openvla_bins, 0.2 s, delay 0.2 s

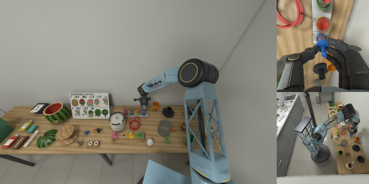R 65 160 1011, 7 67 74, -2 -74 68, 27, tips 0 -25 175, 30 22 178, 0 25 179, -30 22 178. Base. Head 22 41. Camera 932, 0 -75 -66

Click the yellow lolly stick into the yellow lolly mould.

128 126 127 128 128 128 45 128 128 128 128 128 128 128 128 128 128 128 128 128 128 128 128 128
